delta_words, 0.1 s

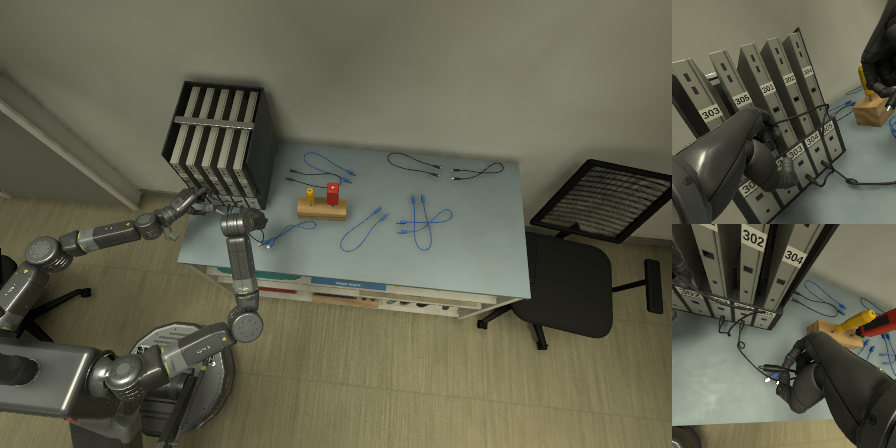R -300 1200 438, -23 96 -17, 43 25 86, 0, tips 16 40 106, 19 55 108, 7 45 62, -10 43 56, -22 42 51. L -456 1211 547, 55 77 33, -39 58 -71, 20, tips 17 -23 106, 16 -72 108, 6 -43 74, -9 -39 64, -21 -39 59. Base. Camera 1354, 1 93 36, 100 -1 0

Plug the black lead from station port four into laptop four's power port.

R right 1 near 1 tipaway 0t502505498i501495497r500500500l500500500 L right 16 down 12 away 3 tipaway 1 cw 2 tipleft 1 close 1t499499500i501503500m499499501r499499503l500500501 B500500500
